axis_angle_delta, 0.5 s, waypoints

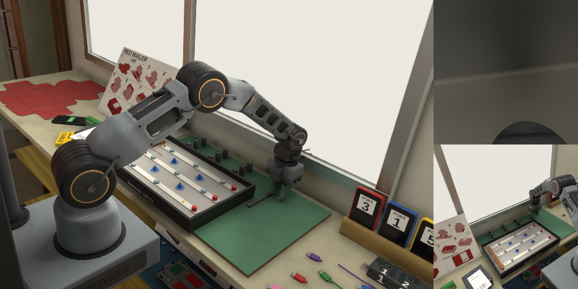R 606 -131 45, 0 0 -100, 1 -100 0, 24. Base. Camera -227 -667 698, 63 62 -47, 72 -69 6

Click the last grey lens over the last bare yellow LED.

position: 0.0 0.0 -2.0; rotation: -0.07 -0.17 -0.98 0.5
base: 0.0 0.0 0.0
